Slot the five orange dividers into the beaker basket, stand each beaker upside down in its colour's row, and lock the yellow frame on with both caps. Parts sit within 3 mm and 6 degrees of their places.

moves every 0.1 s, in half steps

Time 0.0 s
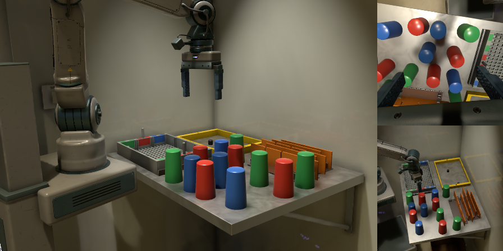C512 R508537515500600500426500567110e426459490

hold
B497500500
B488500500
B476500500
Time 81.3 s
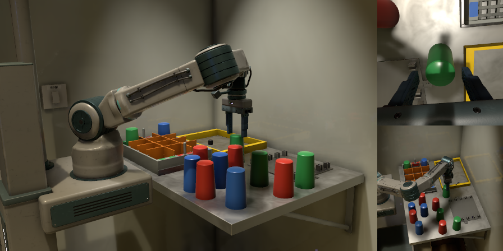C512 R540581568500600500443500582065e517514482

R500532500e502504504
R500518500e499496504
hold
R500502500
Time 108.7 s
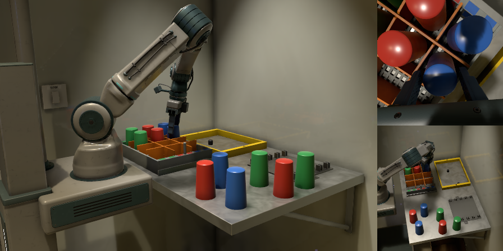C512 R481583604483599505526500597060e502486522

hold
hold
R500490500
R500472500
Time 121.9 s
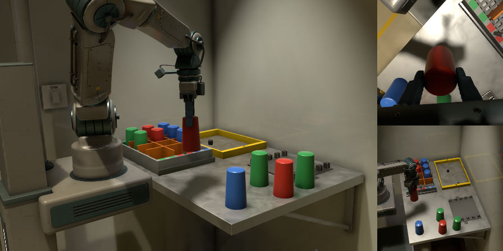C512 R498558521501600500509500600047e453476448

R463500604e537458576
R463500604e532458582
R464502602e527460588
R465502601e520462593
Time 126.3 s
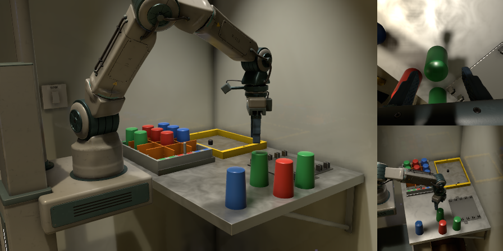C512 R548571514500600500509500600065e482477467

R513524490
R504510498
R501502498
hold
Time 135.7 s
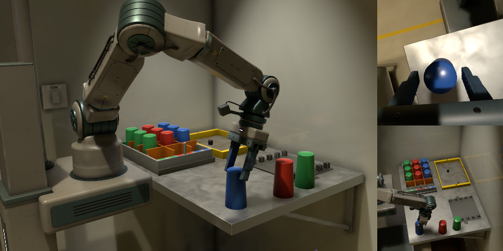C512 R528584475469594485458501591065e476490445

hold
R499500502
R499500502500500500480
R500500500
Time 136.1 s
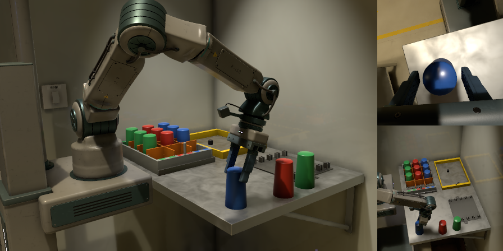C512 R527585476469594485458501591050e476491445

hold
hold
R500490500
R500470500500500500496
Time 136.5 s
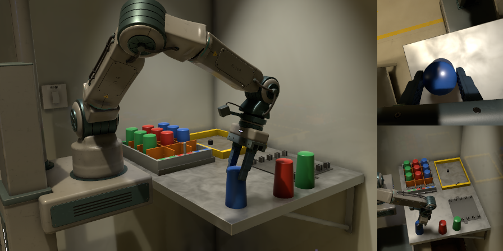C512 R528583475469594485458501591048e476490445

R500442500
R499418502
R494412521
R486424550
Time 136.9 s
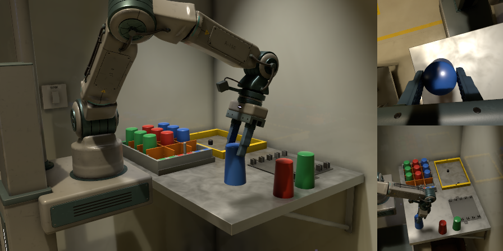C512 R527567478470594485458501591048e470483448

R480444579
R476466596
R473484607
R472494608
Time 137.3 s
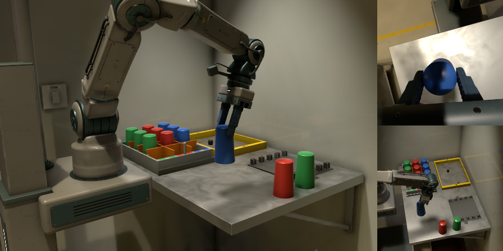C512 R521560499469594485458501591048e471477457

R471498610
R471500610
R474500610
R474500610
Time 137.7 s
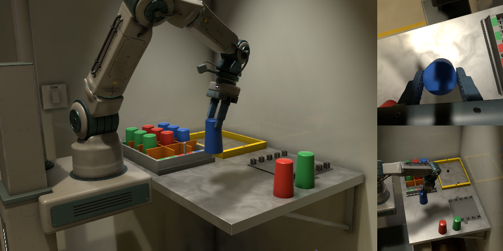C512 R515560523469594485458501591048e477474468

R472500608e538504548
R472500606e538506551
R473502604
R473504604
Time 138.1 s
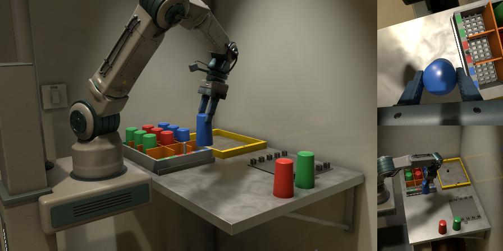C512 R509561545469594485458501591048e485474480

R475506601
R475508595
R476510591
R478516588
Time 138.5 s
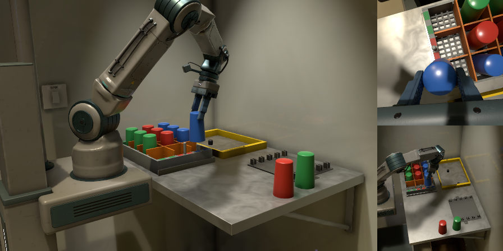C512 R503563566469594485458501591048e493477494

R483528569
R490540541
R495552516
R499564504
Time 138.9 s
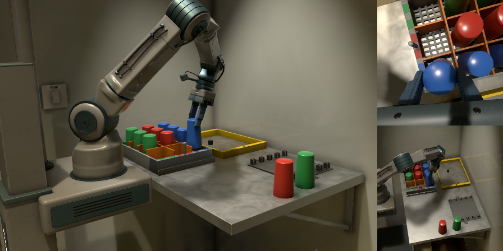C512 R501572574469594485458501591048e499482503

R502566501
R500556500
R498536499
R501516498
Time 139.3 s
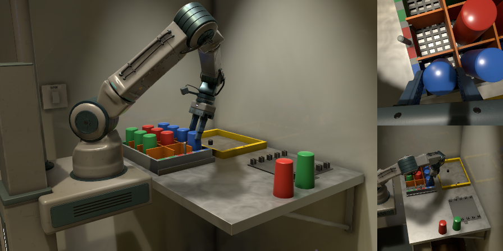C512 R501583574469594485458501591048e504487505

hold
R500500500
hold
R500500500500500500512
hold
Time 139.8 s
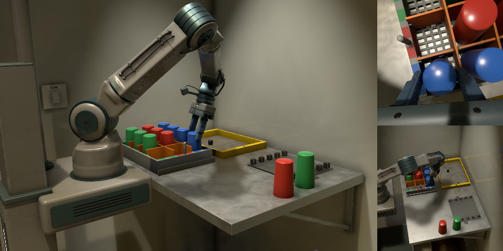C512 R501583574469594485458501591060e504487505

hold
hold
R500490500
R500470500
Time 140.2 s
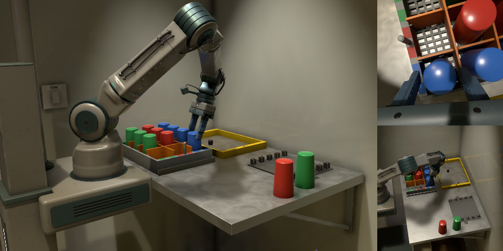C512 R501581574469594485458501591060e504487505

R506450492501500498500
R516438477501500496500
R533442455502500494500
R551460430503500493500
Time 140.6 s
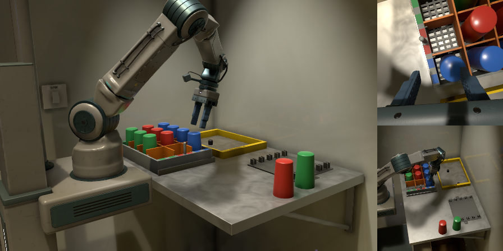C512 R507570567472595487458501591060e498481499

R563480415505500491505
R565492409505500491500
R565498409505500491500
R567500410503500490500
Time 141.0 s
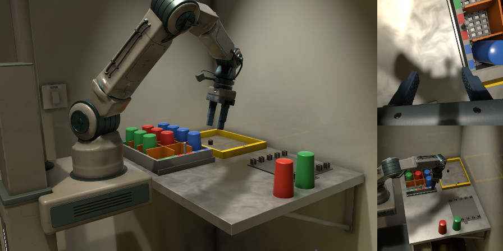C512 R521568548479597491458500591065e492478484

R568500409503500490500
R568500409503500490500
R568500409503500490500
R567500410503500490500
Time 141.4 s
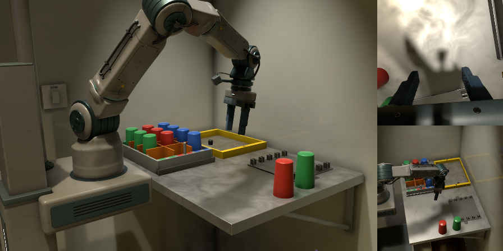C512 R536568528486599493458500591065e487479472

R567500410505500491500
R567500410505500491500
R565502409503500490500
R565502409503500490500
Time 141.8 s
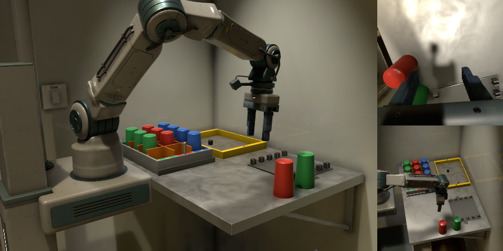C512 R550568509493600497458500591065e485483462

R566506412503500490500
R566516415503500490500
R552526432503500493500
R531532458502500494500
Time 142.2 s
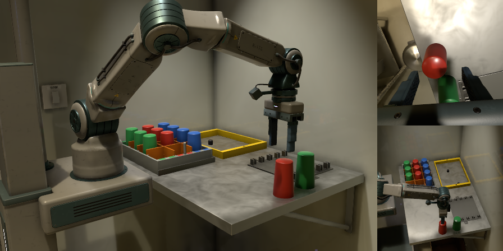C512 R562572493498600500458500591065e486490455

R514526483
R504512495500500497500
hold
hold
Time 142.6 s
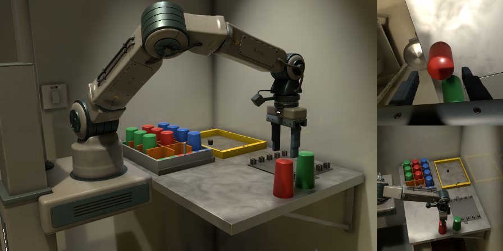C512 R563575491500600500458500591065e487492453

hold
R500510500
R500522500
R500536500
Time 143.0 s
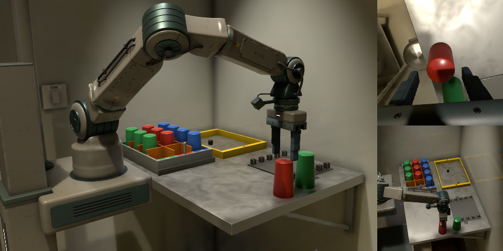C512 R563578491500600500458500591065e487493453

R499542502
R499538502
R500528500
R500514500
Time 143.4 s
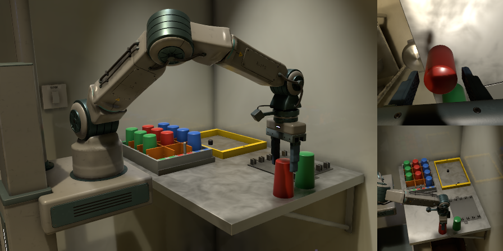C512 R563585491500600500458500591065e489496452

hold
R500500500
R500500500500500500480
hold
hold
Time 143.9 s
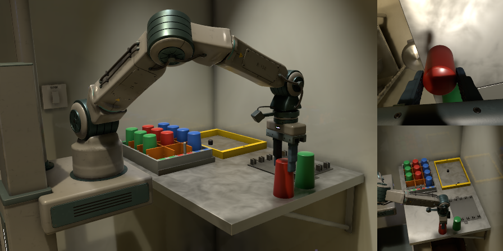C512 R563585491500600500458500591048e489496452

hold
R499488502
R499470502500500500496
R500442500
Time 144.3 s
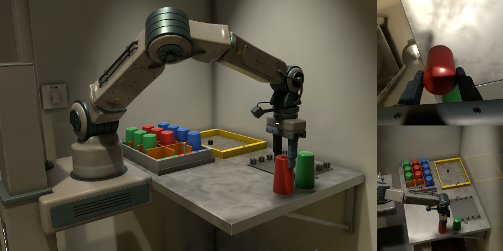C512 R563581492500600500458500591048e489495452

R499412502
R490396510
R473396524
R456410542
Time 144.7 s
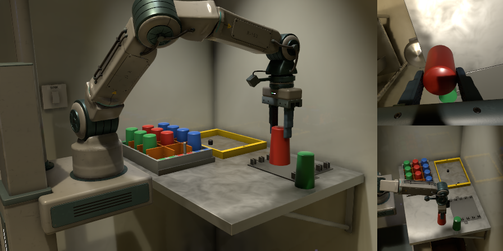C512 R560560495501600500458501591048e482486455

R441430558500504500500
R429450569500508500500
R423466574499512502500
R420478577500512503500
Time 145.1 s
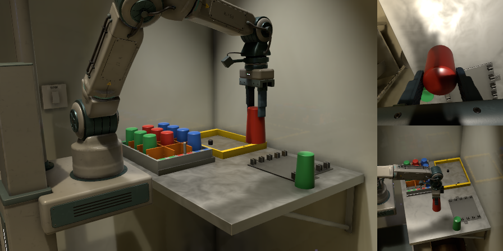C512 R544550510501600499464501593048e472474462

R419486579502514501500
R416492579502514501500
R415496580502514501500
R418498580500514500500
